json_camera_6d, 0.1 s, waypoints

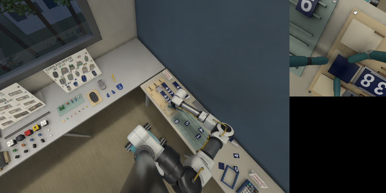R 307 112 1183, 8 43 90, -58 -71 40, 47, tips 0 -29 173, 27 14 173, -27 14 173. Base. Camera 1145, 0 -36 -93
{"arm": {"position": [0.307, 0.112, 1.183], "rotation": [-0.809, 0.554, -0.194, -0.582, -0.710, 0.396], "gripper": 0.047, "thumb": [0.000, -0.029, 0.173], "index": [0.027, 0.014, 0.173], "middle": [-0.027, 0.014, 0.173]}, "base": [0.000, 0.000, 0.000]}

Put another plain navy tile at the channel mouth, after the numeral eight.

{"arm": {"position": [0.309, 0.114, 1.188], "rotation": [-0.797, 0.587, -0.147, -0.590, -0.700, 0.402], "gripper": 0.033, "thumb": [0.000, -0.029, 0.173], "index": [0.025, 0.014, 0.173], "middle": [-0.024, 0.013, 0.172]}, "base": [0.000, 0.000, 0.000]}
